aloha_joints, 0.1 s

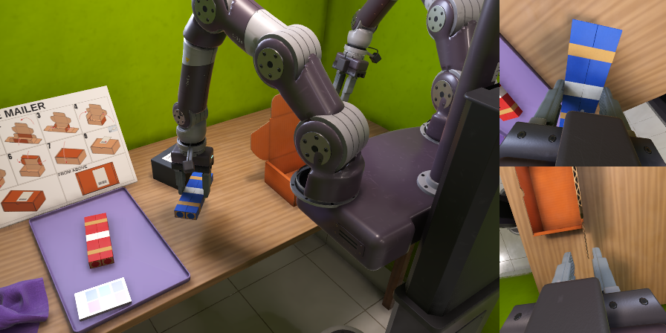R joints 15 31 17 91 20 47 -122, 472 -241 230, -1 26 -97, 100 3 0, 30. L joints 19 41 14 110 -1 14 -60, 403 305 119, 1 1 -100, -67 -75 -1, 55. Torso joints 771. Base. Camera -407 669 790, 69 -46 -56, -54 -84 2
[0.324, 0.718, 0.242, 1.924, -0.014, 0.241, -1.040, 0.59, 0.263, 0.545, 0.301, 1.588, 0.351, 0.818, -2.122, 0.32, 0.771, 0.000, 0.000, 0.000]

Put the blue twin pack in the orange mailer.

[0.152, 0.663, 0.280, 2.005, 0.013, 0.185, -1.086, 0.56, 0.264, 0.543, 0.302, 1.590, 0.353, 0.817, -2.124, 0.32, 0.771, 0.000, 0.000, 0.000]
